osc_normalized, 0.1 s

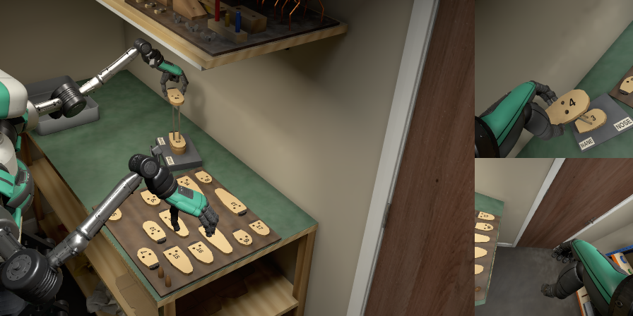R 524 -361 348, 1 0 -100, 98 -21 1, 61, tips 15 9 124, 21 85 126, 4 85 125, -12 86 122, -28 88 109. L 631 516 270, 3 0 -100, -100 -4 -3, 46, tips 15 -13 124, 24 -76 126, 6 -73 126, -11 -42 56, -22 -42 51. Base. Camera 329 -1376 1248, 24 80 -56, 96 -27 3

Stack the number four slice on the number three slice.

[0.000, 0.000, 0.000, 0.000, 0.000, 0.000, -0.29, 0.000, 0.000, 0.000, 0.000, 0.000, 0.000, 0.000, 0.000, 0.000, 0.000, 0.000, 0.000, 0.000, 0.000, 0.000, 0.000, 0.001, -0.065, 0.000, 0.000, 0.000, 0.35, 0.000, 0.000, 0.000, 0.000, 0.000, 0.000, 0.000, 0.000, 0.000, 0.000, 0.000, 0.000, 0.000, 0.000, 0.000, 0.000, 0.000, 0.000]
